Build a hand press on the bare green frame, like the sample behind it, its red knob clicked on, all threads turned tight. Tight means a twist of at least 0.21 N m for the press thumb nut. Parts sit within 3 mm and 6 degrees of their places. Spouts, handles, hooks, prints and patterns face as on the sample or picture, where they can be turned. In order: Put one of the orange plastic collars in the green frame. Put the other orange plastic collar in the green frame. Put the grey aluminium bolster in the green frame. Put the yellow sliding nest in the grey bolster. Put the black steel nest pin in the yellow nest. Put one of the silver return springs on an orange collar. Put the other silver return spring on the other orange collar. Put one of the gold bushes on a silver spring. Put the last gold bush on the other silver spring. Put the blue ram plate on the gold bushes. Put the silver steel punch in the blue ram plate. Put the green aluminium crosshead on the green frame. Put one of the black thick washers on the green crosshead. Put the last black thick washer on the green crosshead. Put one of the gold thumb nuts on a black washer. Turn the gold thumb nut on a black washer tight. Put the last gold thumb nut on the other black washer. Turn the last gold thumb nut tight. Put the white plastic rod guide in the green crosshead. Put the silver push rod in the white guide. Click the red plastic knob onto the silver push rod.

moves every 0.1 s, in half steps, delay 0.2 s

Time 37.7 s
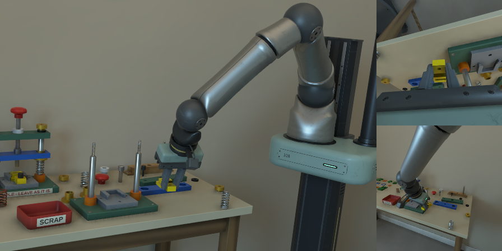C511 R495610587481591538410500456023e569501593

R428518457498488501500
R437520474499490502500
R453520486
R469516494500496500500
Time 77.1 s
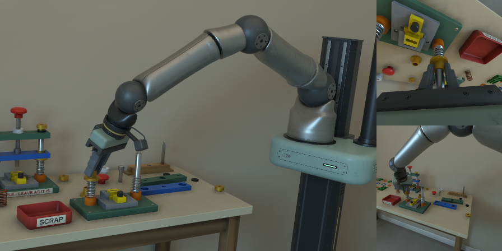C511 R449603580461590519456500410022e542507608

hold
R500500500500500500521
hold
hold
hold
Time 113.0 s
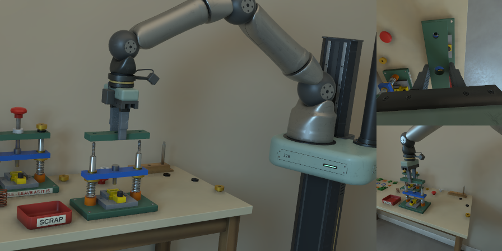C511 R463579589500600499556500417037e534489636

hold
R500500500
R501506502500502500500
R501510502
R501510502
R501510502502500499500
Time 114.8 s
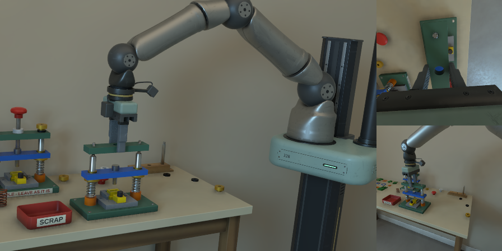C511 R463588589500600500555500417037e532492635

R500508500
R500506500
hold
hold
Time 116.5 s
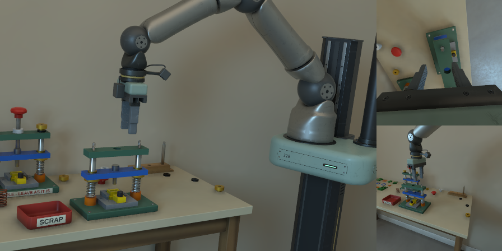C511 R471574601500600499538500407050e544475643

R560522583501538498500
R558532582499536498500
R555542580500536500500
R554550576502538499500
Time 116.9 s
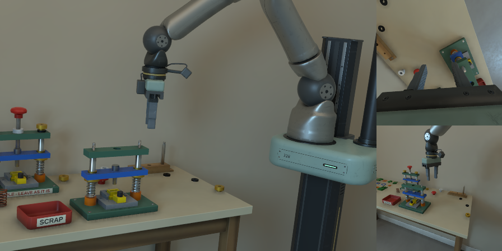C511 R485577620500600500510500400050e554466650

R552556575502538499500
R549558574500536500500
R549564572499536498500
R546568570499536498500e478508518
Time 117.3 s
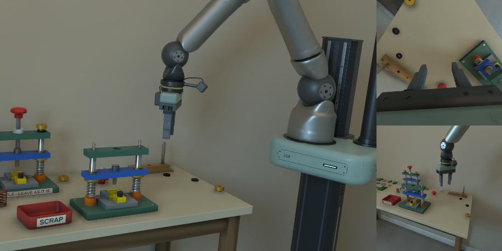C511 R496588637500600500481500402050e556464654

R544570569500536500500e472514520
R543570567500538500500e465520518
R543572565502536499500e458526520
R540570562502534499500
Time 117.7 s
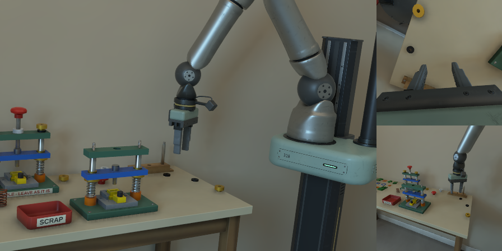C511 R506603652500600499455499411050e550467658

R536564555500530500500
R528552542500524500500
R519536530500518500500
R514522519500512500500
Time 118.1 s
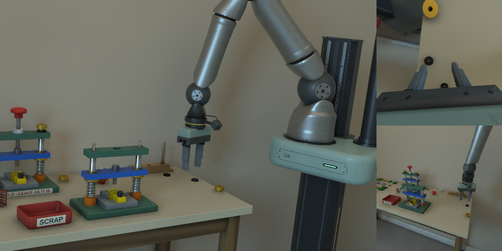C511 R515618665500600500434500424050e540474664

R506510509
hold
hold
hold
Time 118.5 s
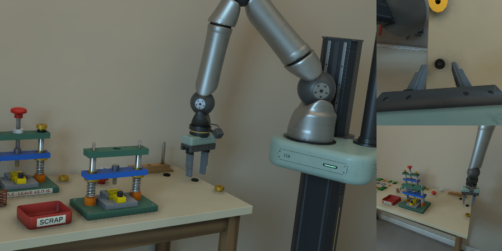C511 R517622668500600500429500430050e538476666

R498508501500498500494
R498518499
R498520499
R500518500501500502500
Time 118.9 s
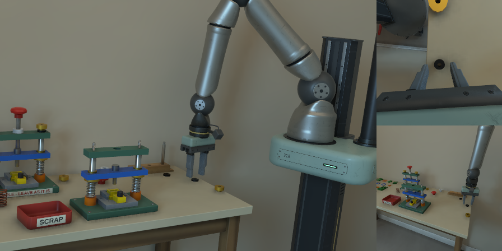C511 R517624668500600500430500429044e536477667

hold
hold
R500500500
hold
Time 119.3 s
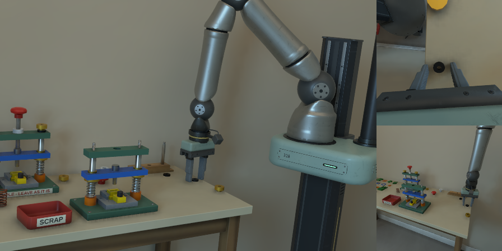C511 R517627668499600500430499429044e535479667

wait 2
R500500500502500499460
R500500500502500499460
R500500500499500498464
hold
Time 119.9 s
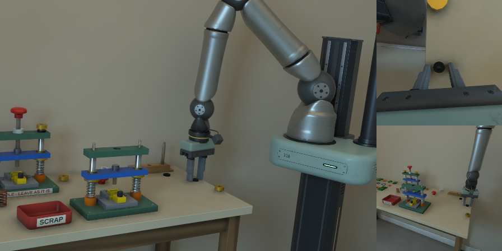C511 R517627668500600501430500429023e535479666

R500500500500500500500
hold
hold
hold
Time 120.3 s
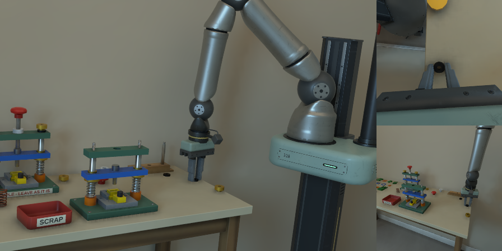C511 R517627668500600500430500429022e535479666

R496484493
R489466482
R477452461
R465444441
R460438430500502500500
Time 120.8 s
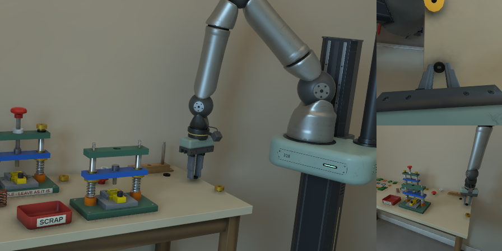C511 R515622665500600500430500429022e540475661

R460436428
R457436427
R457438427500502500500
R457438427
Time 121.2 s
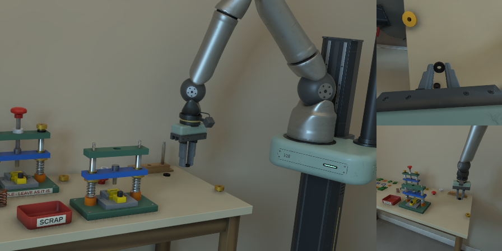C511 R506608650500600500429500430022e550469650

R457438427500502500500
R455438425
R457440425498502501500
R456444423498504501500
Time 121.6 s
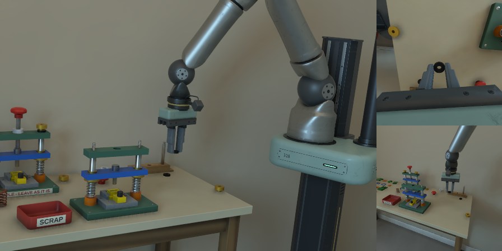C511 R497594634500600500428500431022e556467643

R454446421500506500500
R453454418500508500500
R453464420501510502500
R457482427501512502500
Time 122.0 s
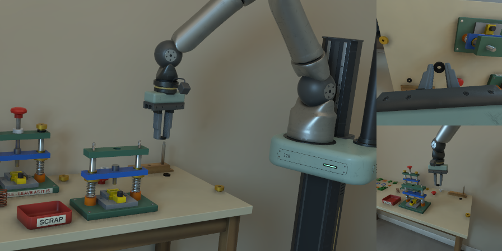C511 R487581616500600500425500433022e556469636

R462498436500514500500
R472508452498514501500
R481510468498510501500
R492506486
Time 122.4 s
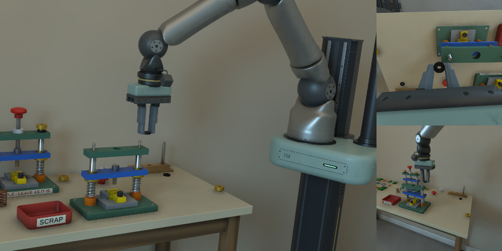C511 R478578601500600501419500441022e552476629

R497502497500502500500
hold
hold
hold
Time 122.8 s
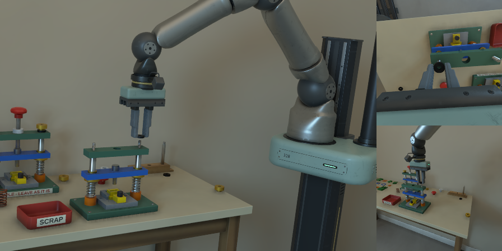C511 R476579598500600500417500444022e551478627

R500502500
R500508500
R500512500
R501512502
R501510502
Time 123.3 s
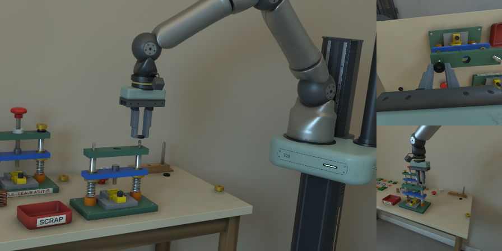C511 R476581598500600500417500444022e550478627

R500510500
R500512500
R500512500
R500512500
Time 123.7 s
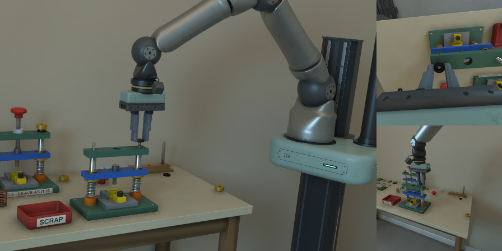C511 R476583598500600500417500444022e550479627

R500512500
R500512500
R500510500
hold
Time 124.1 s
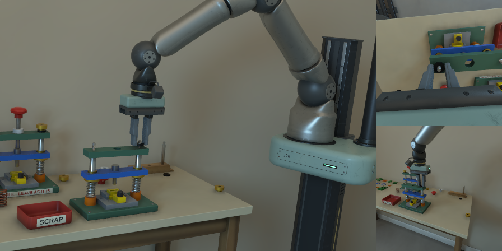C511 R476586598500600500417500444022e549480626

hold
R500502500500500500522
hold
hold
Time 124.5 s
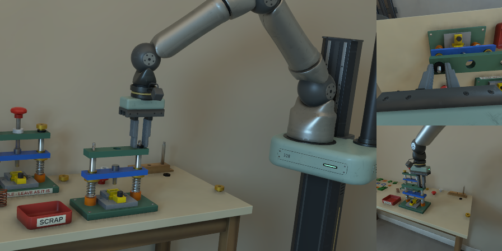C511 R476586599500600500417500444023e549480626

hold
R499498504e498496509
R498490517
R499486535502500501500
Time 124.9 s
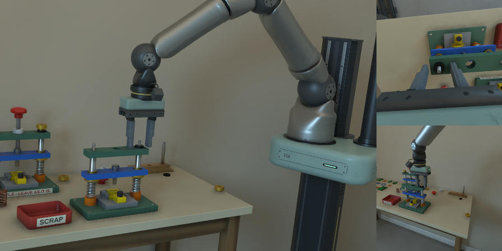C511 R476586599500600500417500444044e548480627

R502490560
R508502581503500503500
R513520592505500503500
R520532590507500502500
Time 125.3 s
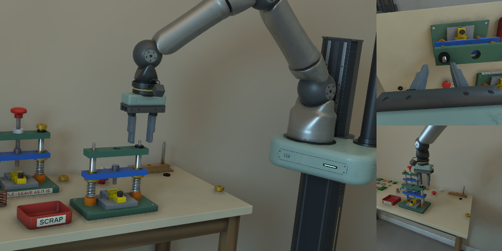C511 R477585609499600501417500444044e550476632

R524540589507500504500
R526546586507500504500
R527550584507500504500
R527552582507500504500
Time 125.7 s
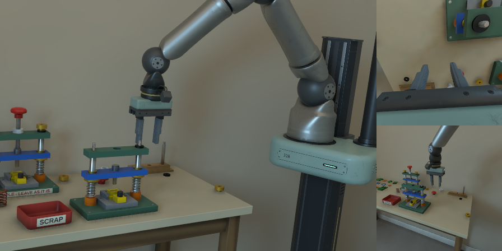C511 R481592628496600506417500444044e550473637

R528550581505500505500
R527552582505500505500
R523552583505500503500
R520552582505500503500
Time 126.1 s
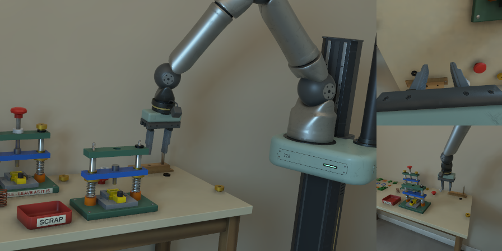C511 R487603646492599510417499444044e547474641

R518550582505500503500
R517548576
R512542567
R509534556
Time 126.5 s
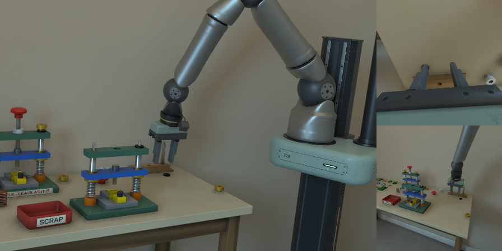C511 R491615664490599514417500444044e539478648

R505524540502500501500
R503516526
hold
hold
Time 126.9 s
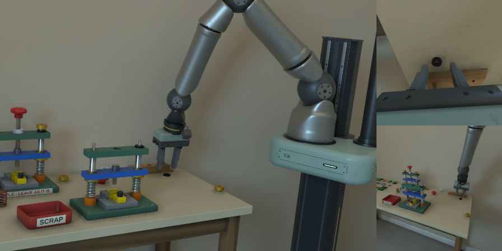C511 R493622675490598515417500444044e534482654

hold
hold
R498508501
R498518501498502499500
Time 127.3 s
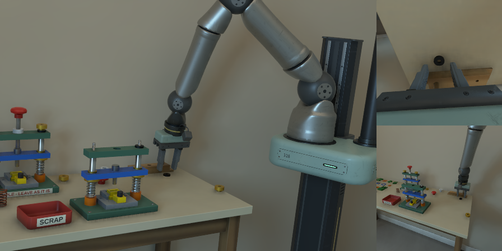C511 R493622676490598515417500444044e534482654

R500520500
R502516499
R502510499
hold
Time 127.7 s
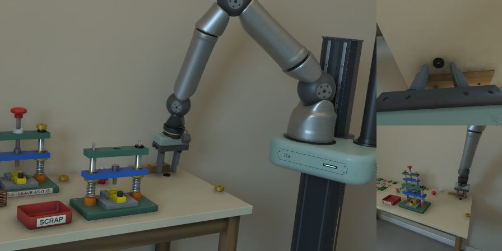C511 R493625676491599514417500444044e531484655

hold
hold
R500500500500500500460
R500500500500500500460
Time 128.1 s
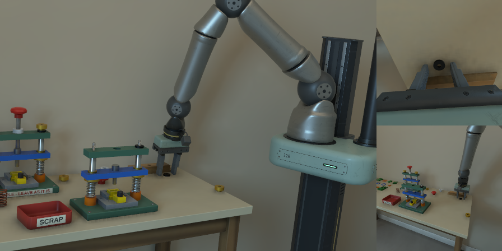C511 R493626676491599514417500444044e531485655

R500500500500500500464
hold
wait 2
R496484493500496500500
R491468484500490500500
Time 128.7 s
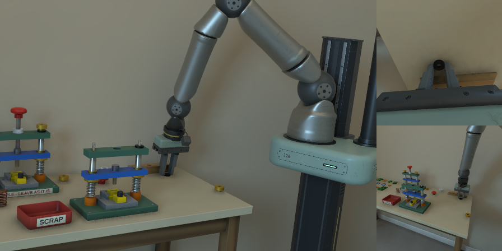C511 R493626676491599514417500444022e531485655

R485458467502480499500
R478454450502470499500
R473452439500464500500
R470452436500462500500
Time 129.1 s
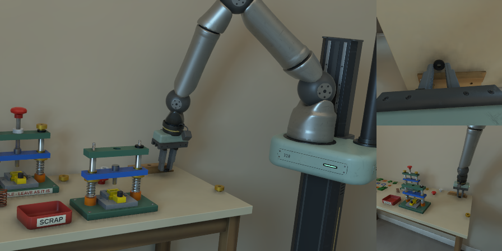C511 R491619671489599513424500435022e537479651

R467452432500464500500e526478495
R468450428500464500500e522480498
R465452427498464501500e519484495
R464452421498464501500e514490492
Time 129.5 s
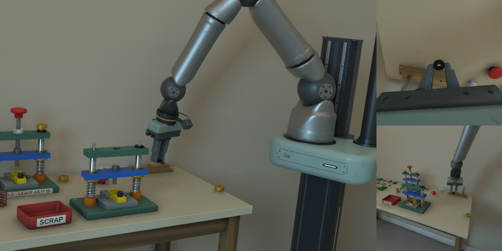C511 R484608656486598510445500417022e543474650

R463454419500462500500
R461452419500462500500
R460454415500464500500
R460456414500464500500
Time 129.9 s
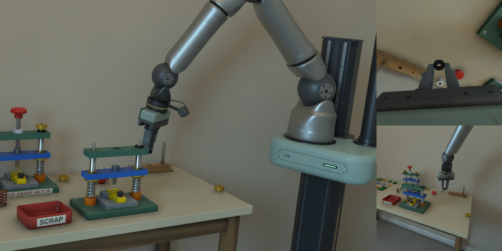C511 R476598639484599505470500405022e545473648

R457458412500464500500
R457458412498464501500
R459460410498464501500
R459464410500464500500
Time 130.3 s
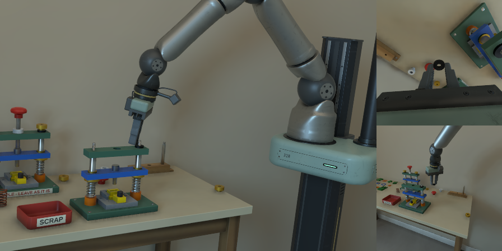C511 R467588620483599501498500400022e543475645

R459470412500464500500
R458474414498464501500
R461480417498462501500
R464488421500464500500
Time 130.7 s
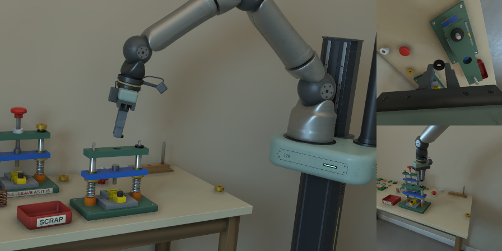C511 R458580600484599496525500403022e538482640

R468496430501468502500
R474502443499474502500
R481506462498480501500
R487508477500488500500
